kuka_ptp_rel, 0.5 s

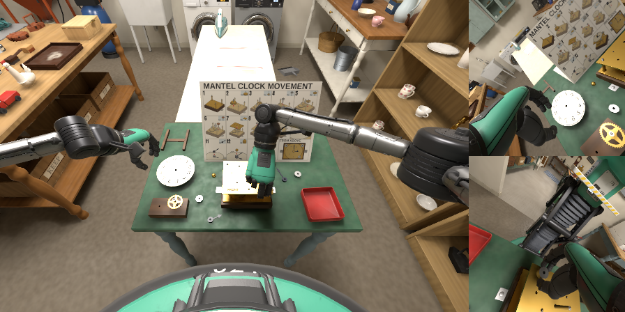R joints 64 27 -86 79 101 -96 -120, 368 -86 969, 1 0 -100, -99 15 -1, 22, tips 17 26 124, 24 64 126, 6 64 125, -10 43 56, -22 42 51. L joints 64 78 -87 122 45 -45 47, 427 253 1031, 1 1 -100, -97 25 0, 36, tips 15 -21 124, 23 -72 125, 6 -72 125, -10 -40 66, -22 -40 60. Torso joints 436. Base. Head 0 52. Camera 77 1 1489, 62 0 -78, 0 -100 0

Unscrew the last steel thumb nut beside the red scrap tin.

R: PTP_REL {A1 -9.43, A2 19.72, A3 7.09, A4 20.29, A5 -3.48, A6 34.17, A7 49.73}
R: GRIP(30.9)
R: SET_thumb({thumb_x -1.3, thumb_y -1.8, thumb_z 0.0})
R: SET_index({index_x 0.4, index_y 6.1, index_z 0.4})
R: SET_middle({middle_x 0.0, middle_y 3.4, middle_z 0.1})
R: SET_ring({ring_x 0.2, ring_y -2.7, ring_z 6.5})
R: SET_little({little_x 0.4, little_y -2.1, little_z 7.5})
L: PTP_REL {A1 0.06, A2 0.10, A3 0.03, A4 -0.03, A5 0.23, A6 0.06, A7 -0.19}
L: GRIP(35.6)
